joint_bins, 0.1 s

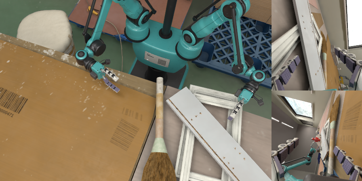R joints 19 29 148 90 92 0, 530 -83 175, 30 95 0, 0 0 -100, 116. L joints 64 24 147 70 79 -2, 447 502 109, 92 -22 -33, 30 -17 94, 116. Torso joints 7. Camera 1029 192 1320, -40 -14 -90, -38 92 2

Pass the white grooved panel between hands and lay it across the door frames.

128 128 128 128 128 128 255 128 127 127 128 128 128 255 128
